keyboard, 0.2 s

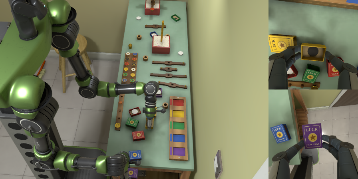R -36 1422 634, 18 98 -1, -8 0 -100, 43, tips 0 -30 145, 12 30 147, -12 30 146. L 85 1465 955, 0 100 0, -8 0 -100, 58, tips 0 37 145, 12 -38 147, -12 -38 147. Base. Camera 2259, 0 77 63, 100 0 0

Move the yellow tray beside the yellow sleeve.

R> x15 L> f4 w1 x15
